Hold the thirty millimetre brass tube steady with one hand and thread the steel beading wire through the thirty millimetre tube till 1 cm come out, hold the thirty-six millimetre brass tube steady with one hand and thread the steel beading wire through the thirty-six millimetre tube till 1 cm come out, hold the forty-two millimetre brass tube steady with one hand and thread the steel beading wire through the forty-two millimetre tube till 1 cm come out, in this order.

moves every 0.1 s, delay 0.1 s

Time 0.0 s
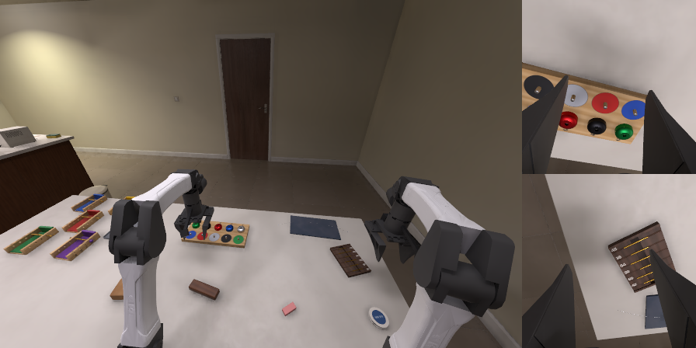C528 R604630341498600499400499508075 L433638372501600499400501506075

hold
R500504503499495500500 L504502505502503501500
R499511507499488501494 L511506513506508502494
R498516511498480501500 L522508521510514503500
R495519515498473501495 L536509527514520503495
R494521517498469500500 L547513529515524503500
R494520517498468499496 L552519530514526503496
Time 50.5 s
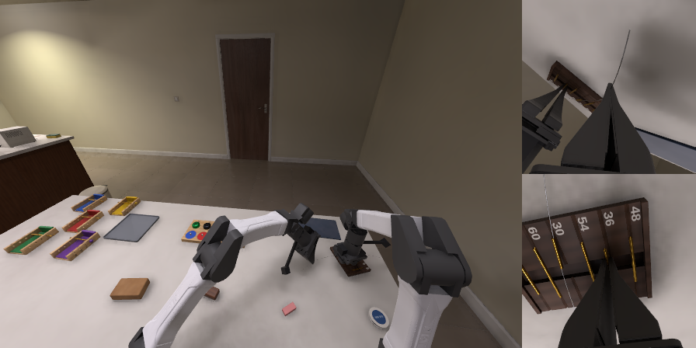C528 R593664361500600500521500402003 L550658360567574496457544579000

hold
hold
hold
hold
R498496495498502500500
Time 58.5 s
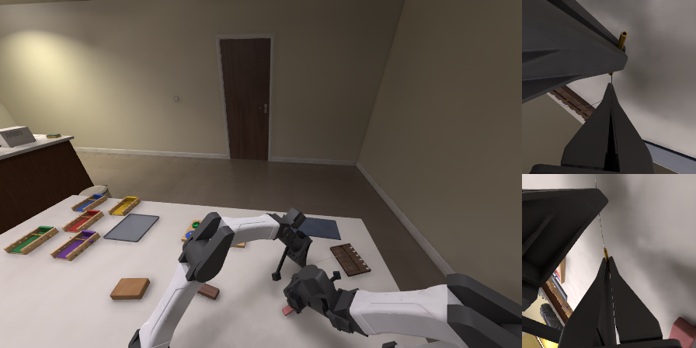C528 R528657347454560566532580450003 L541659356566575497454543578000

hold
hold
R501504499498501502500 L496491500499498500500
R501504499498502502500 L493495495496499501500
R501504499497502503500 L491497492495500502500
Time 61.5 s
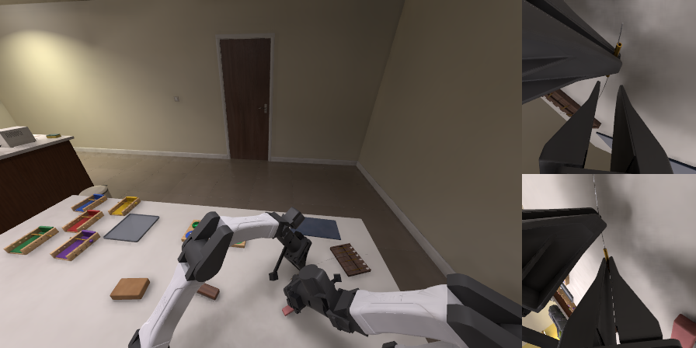C528 R528658347453560565526579445003 L538658354563577493454545577018

R510495509496502509500 L500473512512502482500
R513498509498501506500 L491481500510502484500
R515501509499500503500 L491482496
R517503509500500501500 L497483500
R519503510501500500500
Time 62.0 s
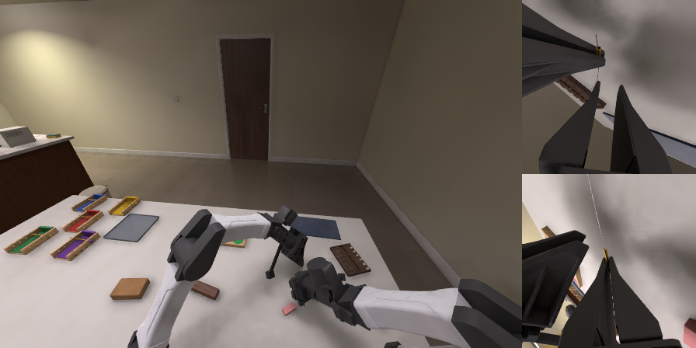C528 R533657350451559564516578440003 L536656357572570498459544580018

R521503510502500498500
R521506509502500496500
R520508508501500494500
R520509508501499493500
R521509508501499493500
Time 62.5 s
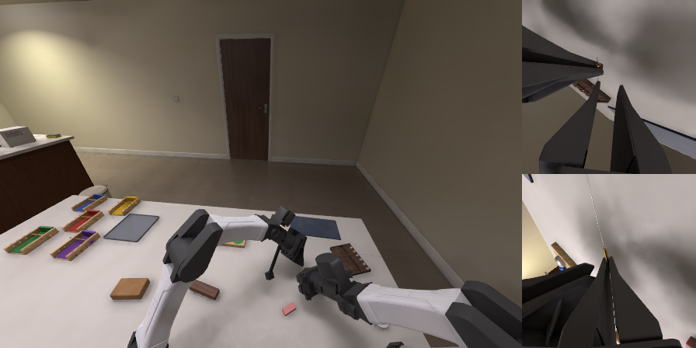C528 R541658354455560566516578440003 L537655357575567500461543581018

R522508508502500493500
R521506508502501495500
R515505505
hold
hold
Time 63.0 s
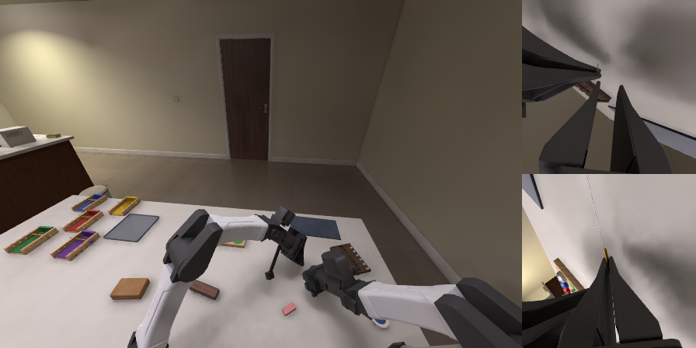C528 R549660357462562569519578440003 L537655357575566500461543581018

R500503499500498499500
hold
hold
hold
L500501498499501502500
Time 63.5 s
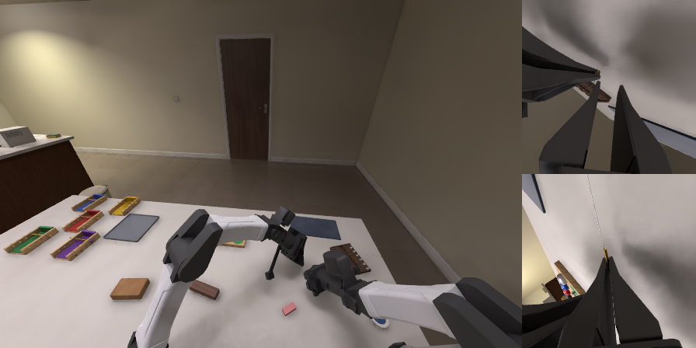C528 R550660358462562569519578441003 L537655357575566500461543581018

L502513493497501506500
L505518490495501509500
L509519489495502510500
L514520491495502509500
L517518490495502508497
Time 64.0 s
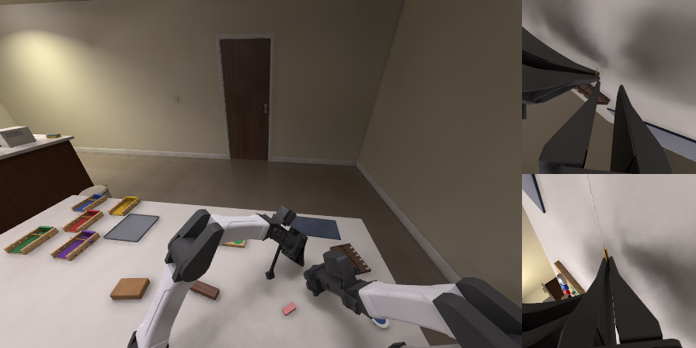C528 R550660358462562569520578441003 L539656356573569498461544581018

L515516492
L513514494
L509514495
L507515496
hold
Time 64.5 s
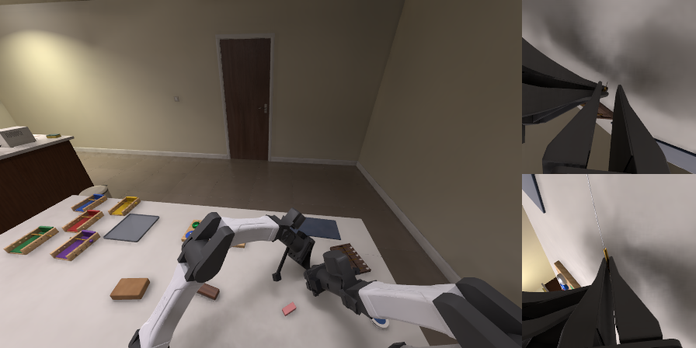C528 R550660358462562569520578441003 L544659354570572494461544581015

L505512498499499503497
hold
hold
hold
hold
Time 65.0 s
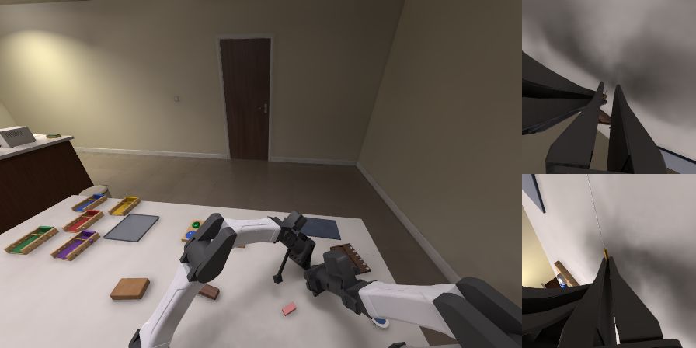C528 R550660358462562569520578441003 L544661353569572494461544581012

L503506497498500501500
R500504498 L503505494497501500488
hold
hold
hold
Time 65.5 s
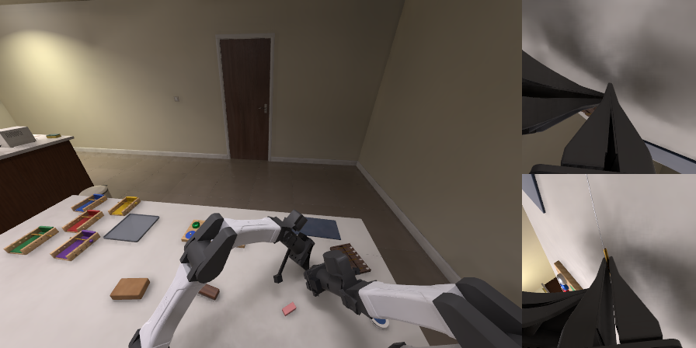C528 R550660358462562569520578441003 L544661353569572494461544581000

hold
hold
hold
R503504499499500499500
R506504500499501499500
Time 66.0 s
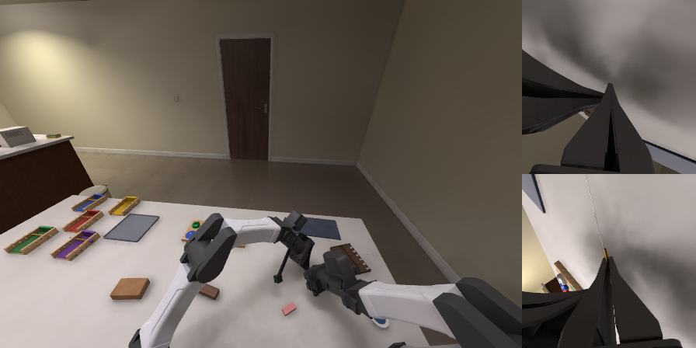C528 R550660358462562569520578441003 L544661353569572494461544581000

R509504501499502499500
R511504502499503499500 L502504495
R511504502499503499500 L498495499500501498500
R510504501 L494487501503501496500
R508504500499502500500 L487484498
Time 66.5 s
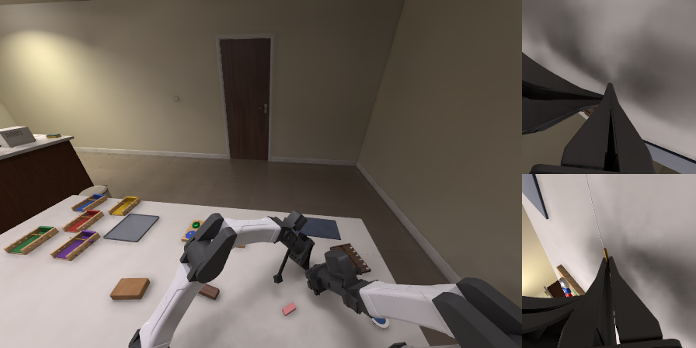C528 R552660358464562570518578440003 L544661353569572494461544581000

L481483492503502495500
L478480489503502495500
L478477491
L478479493
L477483493
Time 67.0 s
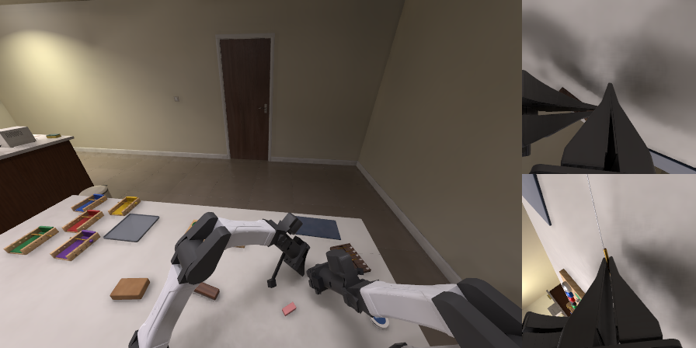C528 R553660359466562571517578440003 L538661350568573493461544581000

L475487492503501496500
L476489491502501497500
L482489494
L490488497
hold
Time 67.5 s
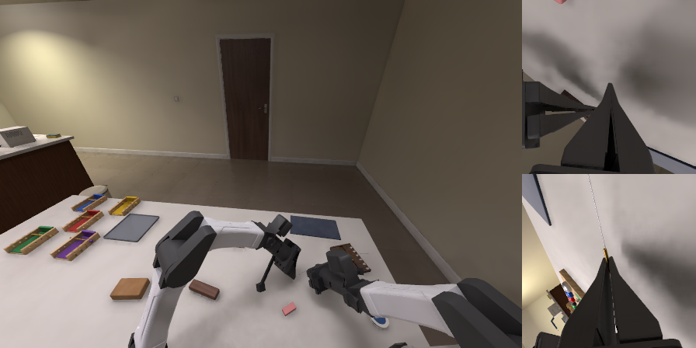C528 R554660359466562571517578440003 L529660346568573494460544580000

hold
L500491502502501497520
L500494501
L500494501501501498500
L500495502
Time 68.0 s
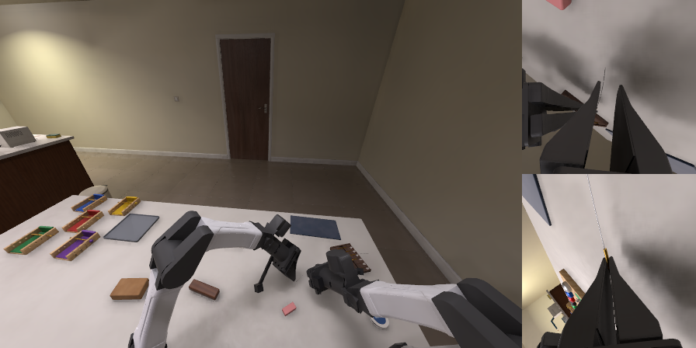C528 R554660359466562571517578440003 L528659346568573494461544581020

L503498503499500500500
L507499505498499501500
L517495512499499498500
L528491519501499494500
L534494520502499491500
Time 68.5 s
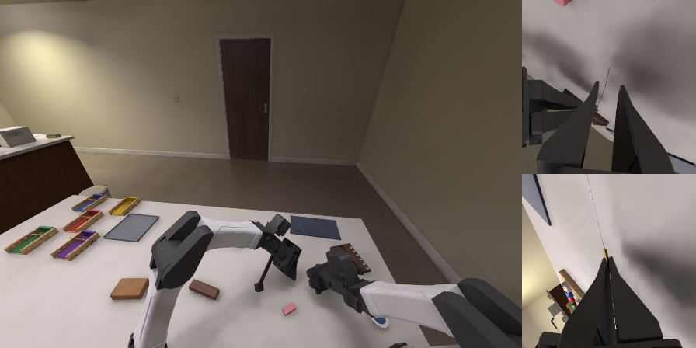C528 R554660359466562571517578440003 L530658347569572494461544581020

L534497516502499491500
L535500514503499490500
L535501514503499489500
L535503513503500490500
L533504511503500491500
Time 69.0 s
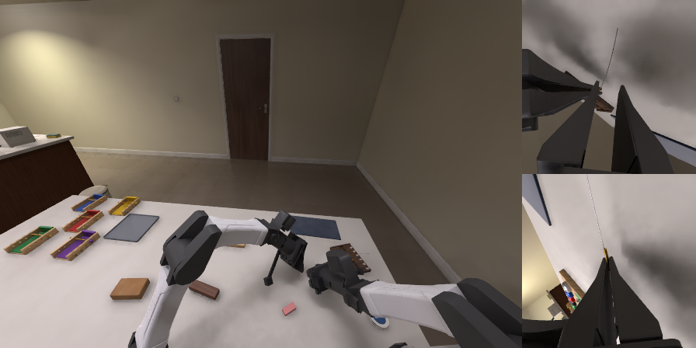C528 R554660359466562571517578440003 L537657352574567498463544582020

L528503507502501493500
L521502504
L515500502500501496500
hold
L510498501
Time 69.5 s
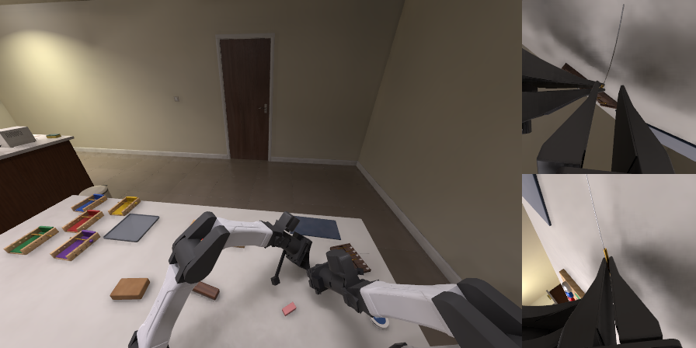C528 R554660359466562571517578440003 L544658355578563500465544583020

L509492502502498495500
L509486503504496494496
L510486502505494492500
L509490498505493493500
L507494493503494494500
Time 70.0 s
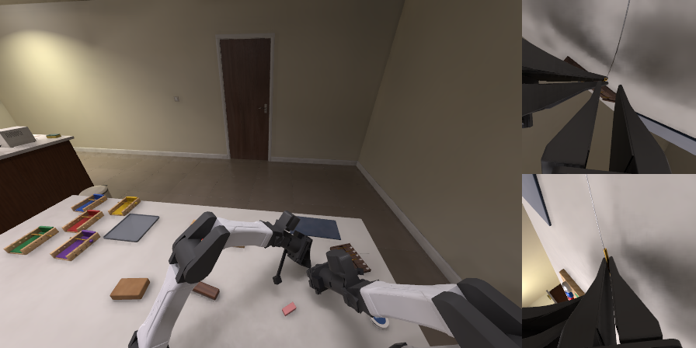C528 R554660359466562571517578440003 L545657356580560502465544583016

L507494491503495495500
L507489493
L506486497503497495497
hold
hold
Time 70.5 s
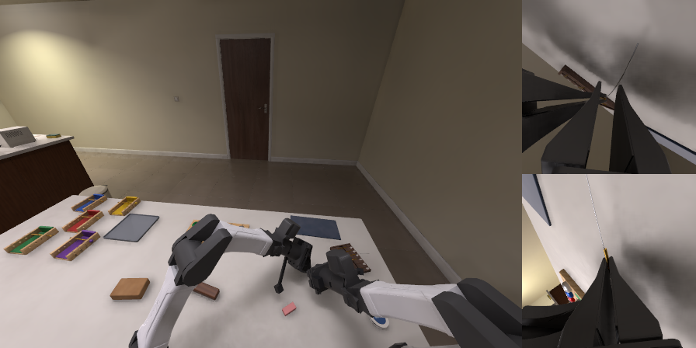C528 R554660359466562571517578440003 L546661353580560505462544581013

hold
hold
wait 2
L501490501505501498500
L500494501507504499500
L500495502509505499500
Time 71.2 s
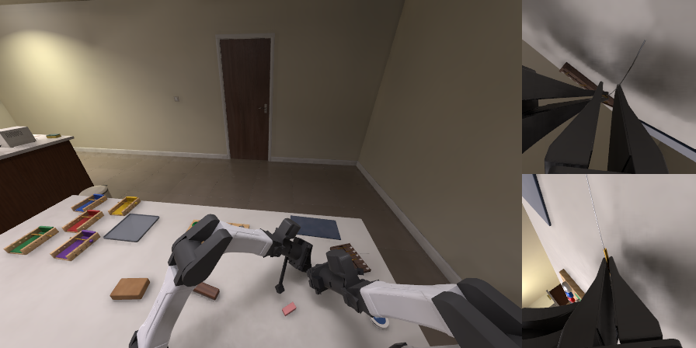C528 R554660359466562571517578440003 L546661353581559506462544581013

L500495502509505500500
L500495502508504499500
hold
L501494501505502499500
L501494500504501499487
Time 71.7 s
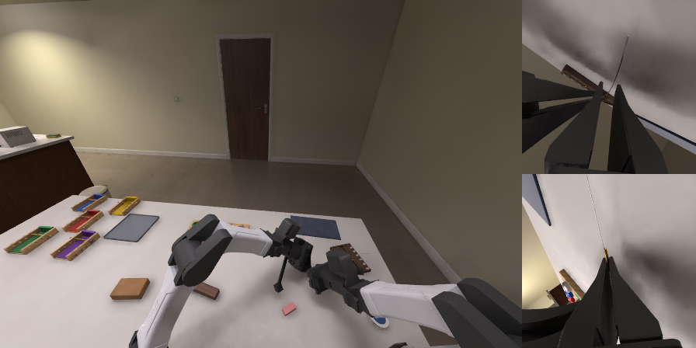C528 R554660359466562571517578440003 L546661354581559506465539585013

hold
hold
hold
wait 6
L501494500503501499510
L501494500503500499508
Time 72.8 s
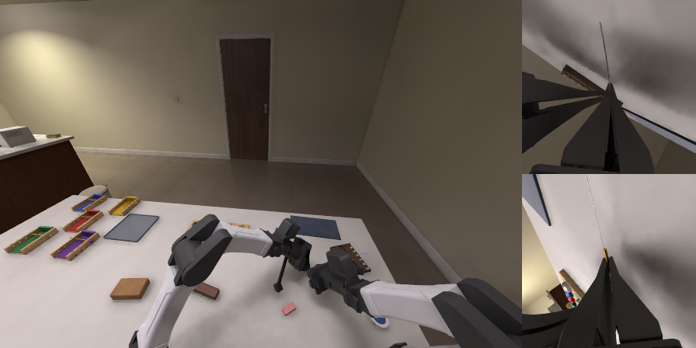C528 R554660359466562570517578440003 L546661354581559506465539585000

hold
hold
hold
hold
hold
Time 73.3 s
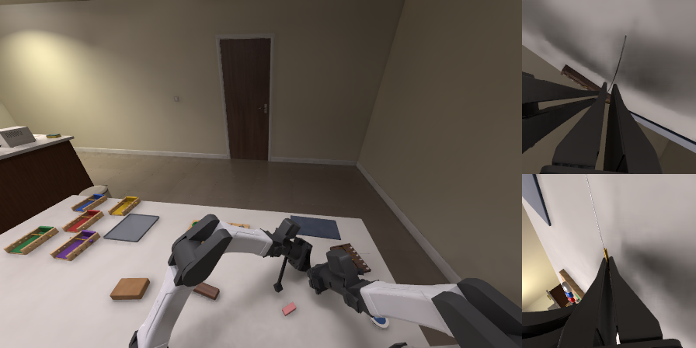C528 R554660359466562570517578440003 L546661354581559506465539585006

hold
hold
L501494499502501499494
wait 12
R500503499498498498500 L496502498497498505500
R500502500496496497500 L491509496492496511500
R503501502494496496500 L490512496487493517500
R506500505492496496500 L495509498483491520500
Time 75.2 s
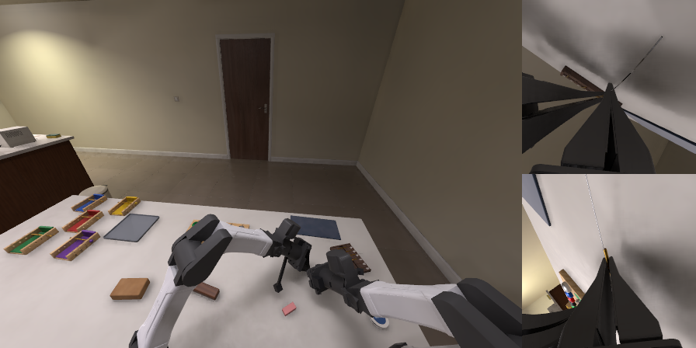C528 R554660359466562570517578439003 L545662353580560506464539585000

R507496508493496496500 L509504508483489520500
R508495509493496496500 L518502513484489519500
R508495509494497497500 L515504510486491517500
R507496509
R503497507
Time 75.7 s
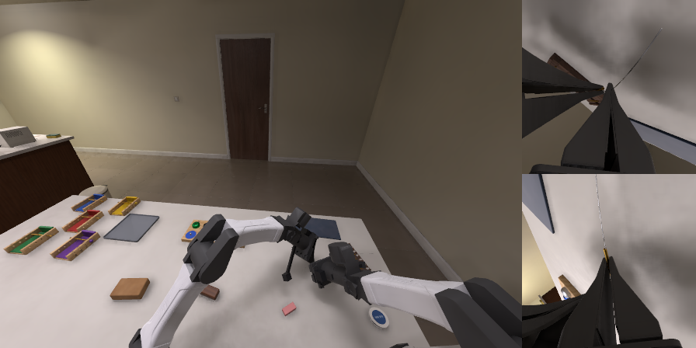C528 R557658362468567567521574436003 L552657360571570505452543577000

R499499504496497499500
hold
R499503499497498499500
L499512496
hold
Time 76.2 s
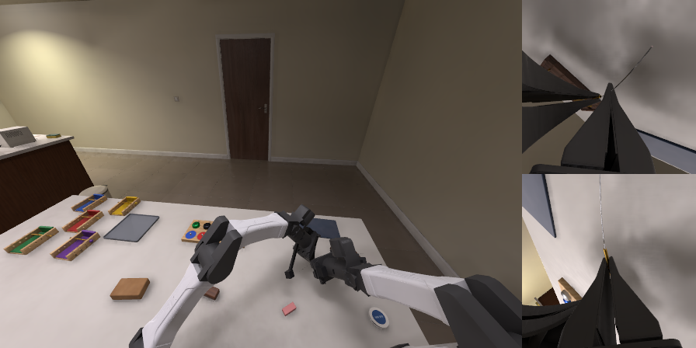C528 R558657363468569565522572434003 L550658359565576502447544573000

R499501501498499500500
R501508495491500501500
R505515490484502501500
R511518488478503500500
R518517489474504499500
